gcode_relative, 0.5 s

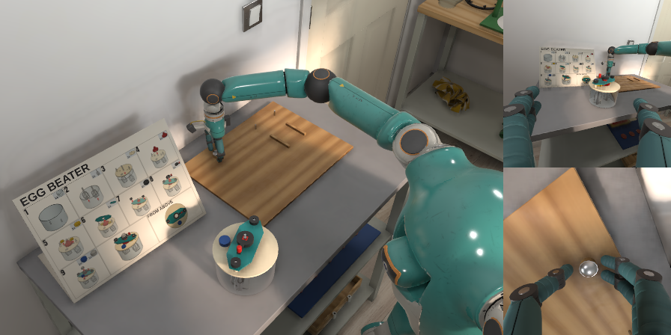R 522 -565 30, 0 0 -100, 20 -98 0, 38, tips 0 -28 146, 12 27 147, -12 27 147. L 453 196 199, 36 -93 -7, -93 -37 0, 126, tips 0 75 145, 12 -74 147, -12 -74 147. Base. Camera 574 609 1170, -9 -69 -72, -99 14 0

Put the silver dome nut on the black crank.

T1 G91 G1 X-0.1 Y0.2 Z-2.5 A0.0 B0.0 C0.0 S32.3
T1 M100 (thumb) 0.0 6.1 0.0
T1 M100 (index) 0.0 -6.4 0.0
T1 M100 (middle) 0.0 -5.3 0.0
